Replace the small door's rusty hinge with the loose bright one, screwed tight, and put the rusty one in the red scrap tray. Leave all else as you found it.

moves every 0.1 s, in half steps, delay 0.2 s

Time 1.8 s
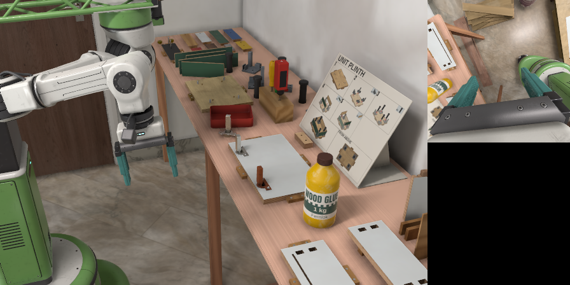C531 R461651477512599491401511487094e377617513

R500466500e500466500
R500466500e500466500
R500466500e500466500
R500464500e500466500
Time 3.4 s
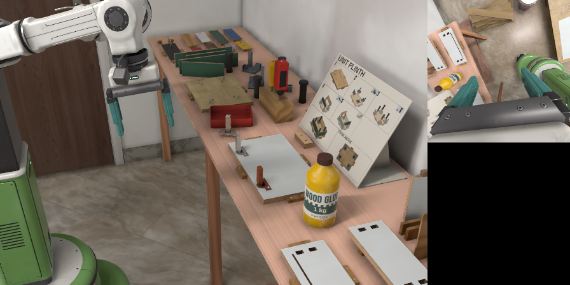C531 R462620477512599491401511487094e377586513

R500480500e498478501
Re500488500
hold
hold
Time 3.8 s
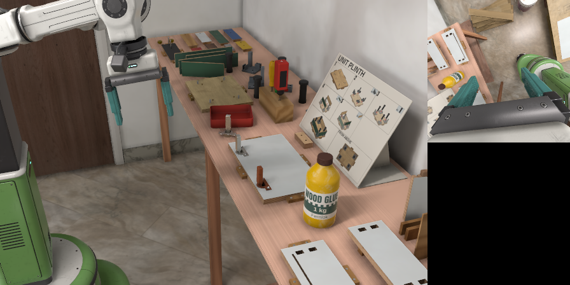C531 R462616477512599491401511487094e377581513

hold
hold
R510500508500498500500
R525502522500496500500
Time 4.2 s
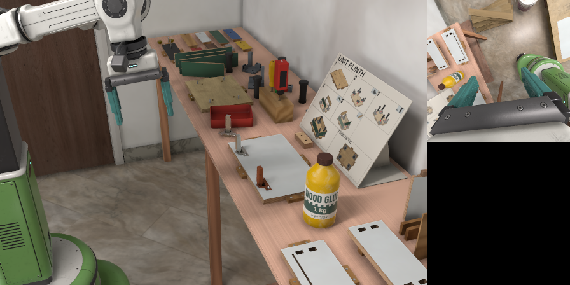C531 R462616477512599491401511487094e377581513

R548506538500492500500
R566508554502486499500e539498469
R577510564502484499500e550496464
R583510566502482499500e555494462
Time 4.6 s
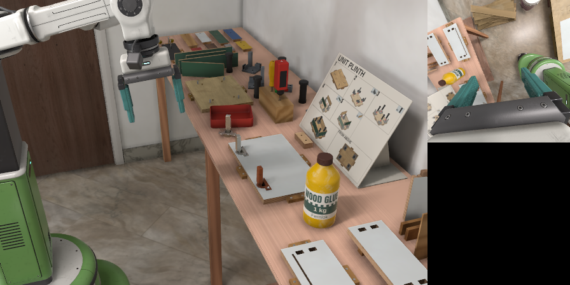C531 R471617485513599492402511481094e382581508

R586510569503480497500e568498460
R586508569503478497500e572498461
R584510569501478497500e579500462
R585510567501478497500e585502464
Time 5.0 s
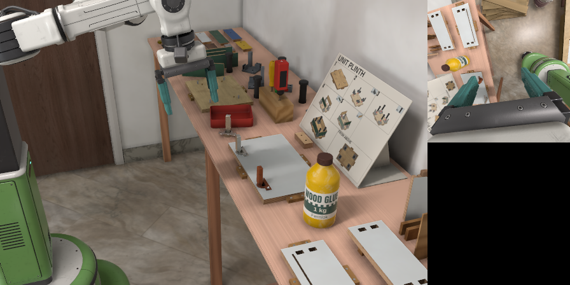C531 R492620502515599496407513465094e397580500

R584514569503476497500e589506468
R584510569503476497500e591506472
R582508570502476495500e596506479
R580512574500474496500e596508483
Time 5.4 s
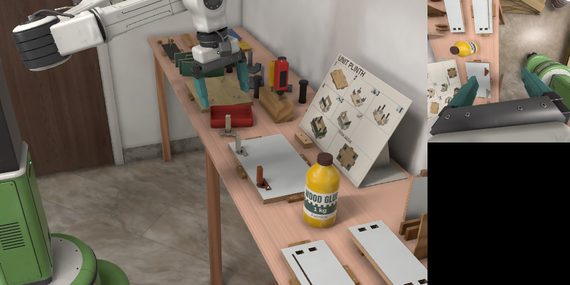C531 R510622517517598500415515450094e416580493

R577512577500472496500e598508488
R574510581502472495500e597502496
R570512582501474493500
R567510586501474493500
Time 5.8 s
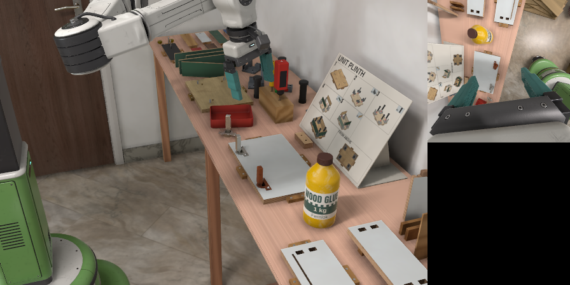C531 R527626534520598504427518434094e438581490

R562508588499472494500
R557512593499472494500
R554512594501472493500
R548512597501472493500
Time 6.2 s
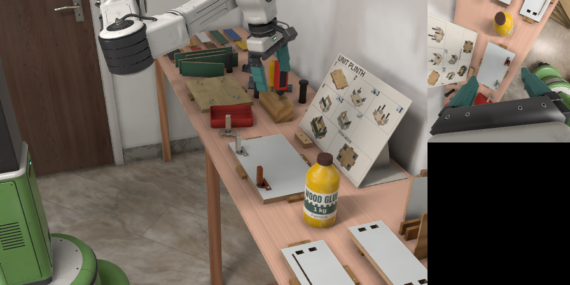C531 R540628553523597508443520420094e459584493

R543512599499472492500e584504530
R540510603499474492500
R536510602500474491500
R530512605500472491500
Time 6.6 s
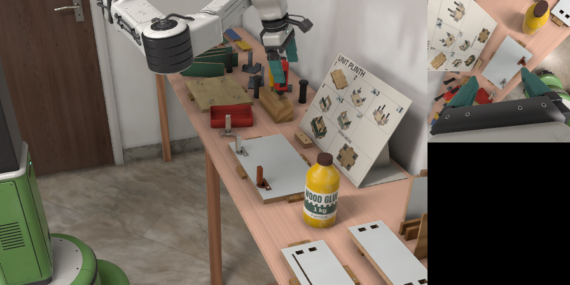C531 R549631575526596513462522410094e479585500

R524510606499474492500
R520510607499474492500e574506552
R517510606498474490500e573504559
R511510607498476490500e567506560
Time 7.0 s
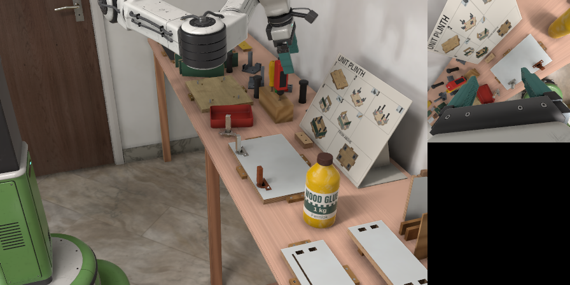C531 R554633595528594517480523405094e496587511

R508508609500476489500e566502567
R505510608499476492500e561506571
R503510608499478492500e558510575
R503508608498478490500e555506583
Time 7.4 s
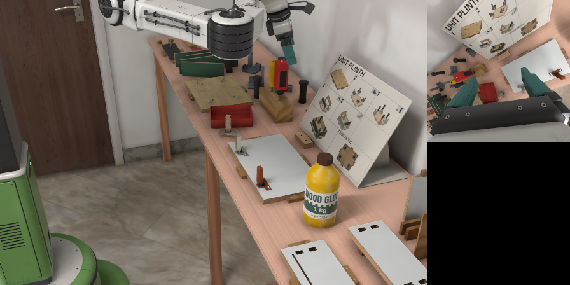C531 R556635619531593521499522402094e511588526

R501514609499480492500e551506582
R503508608499480492500
R502510607499482492500
R502508607499484492500
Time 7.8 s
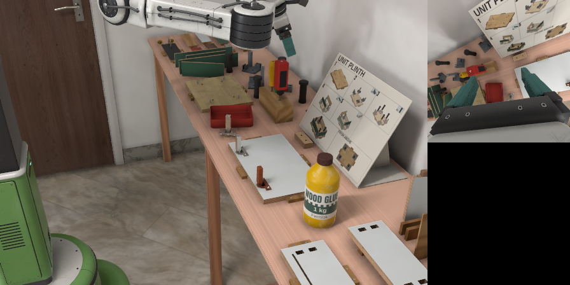C531 R557638646534591525518519404094e522589544

R501510603499484492500
R501508594499486494500
R500506568500490496500
R502504543
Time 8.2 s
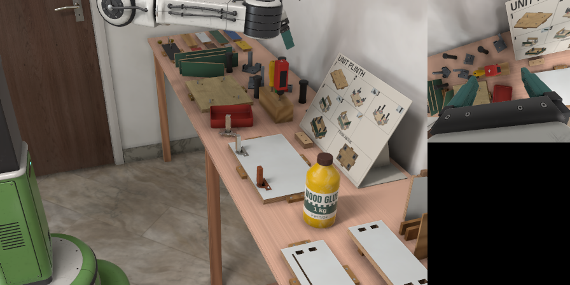C531 R557640665535590527528517406094e529590564

R502500519501498497500
hold
hold
hold
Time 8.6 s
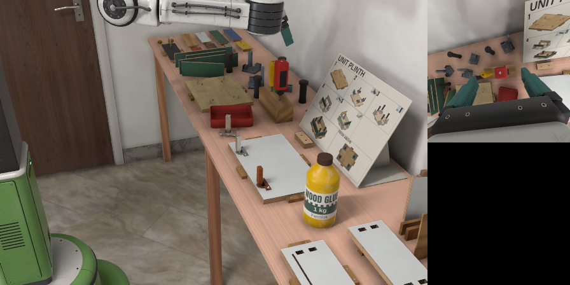C531 R558640671536589528531517406094e530591569

hold
hold
hold
R498500501
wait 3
R501510502495500504480
R501524506492502510500
R501544513484502523500
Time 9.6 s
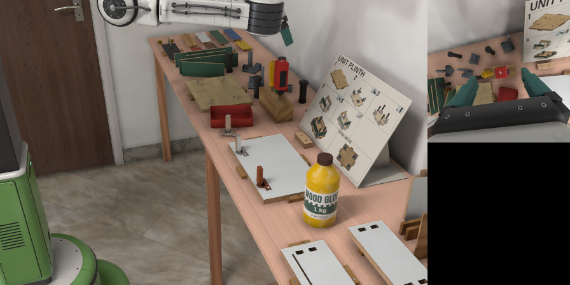C531 R558641671535590527531516406094e530591570

R499560513476504535500e507496574
R499566516472504539500
R499562516471504537500
R499548512479502527500
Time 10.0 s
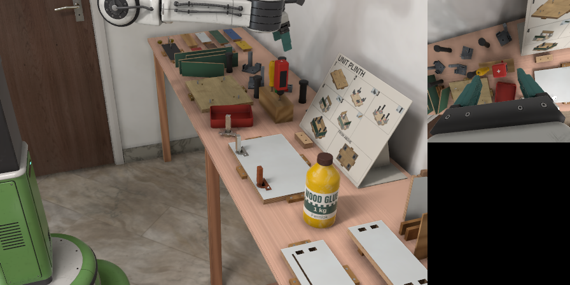C531 R558653674514598511525507404074e531591584

R499530507489502514500
R499514503494502507500
hold
hold
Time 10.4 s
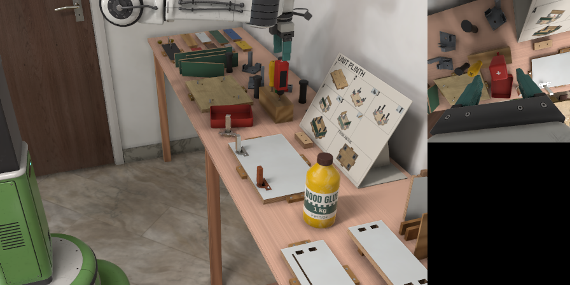C531 R558661676500600500523500403074e530594595

hold
hold
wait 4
R500508500
R499520498
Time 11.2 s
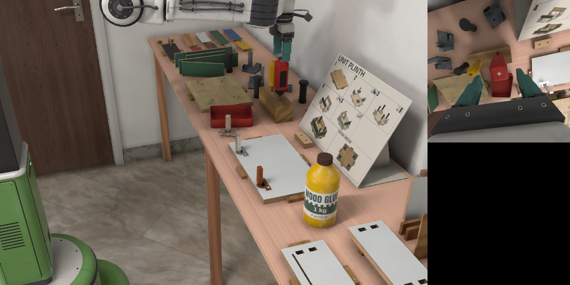C531 R558661676500600500523500403074e530594595

R499536498501502497500
R502546499e496524502
R500556500e495522502
R500558500
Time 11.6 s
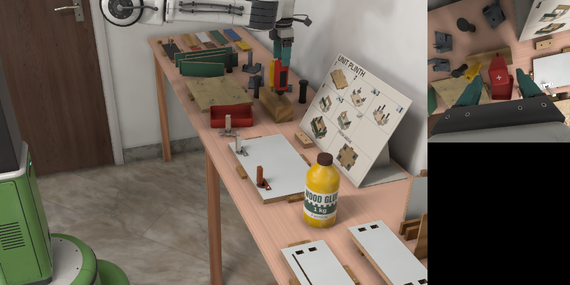C531 R558670676501600500522500403074e529598595

R497558499
R500552500
R500540500
R500526500
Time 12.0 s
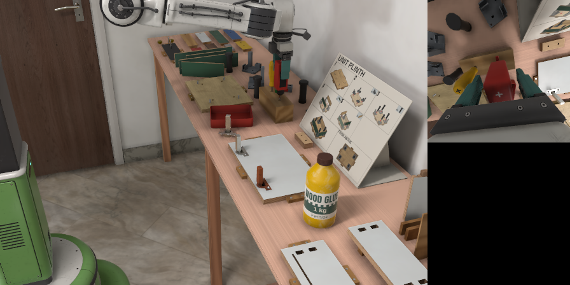C531 R558682676500600500522500403074e528604597

R499512498
hold
R500498500
hold
